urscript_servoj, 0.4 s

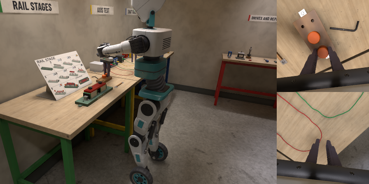R joints 97 78 -101 107 90 -85 -101, 404 -414 122, 0 0 -100, -77 -64 0, 22. L joints 74 -7 -82 56 71 -89 -43, 502 -72 44, 0 0 -100, 97 -26 0, 35. Torso joints 395. Base. Camera -499 1332 588, 40 -83 -38, -89 -45 5
servoj([1.6894, 1.3629, -1.7649, 1.8654, 1.5729, -1.4908, -1.7601]) # right
rq_move(210) # right
servoj([1.2857, -0.1214, -1.4361, 0.9748, 1.2431, -1.5483, -0.7519]) # left
rq_move(186) # left
set_torso([0.395])
set_base([0.000, 0.000, 0.0000])

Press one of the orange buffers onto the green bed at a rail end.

servoj([1.6895, 1.3634, -1.7648, 1.8664, 1.5727, -1.4909, -1.7597]) # right
servoj([1.3099, -0.1132, -1.4166, 1.0010, 1.2545, -1.5811, -0.7402]) # left
rq_move(206) # left
set_base([0.000, 0.000, 0.0003])
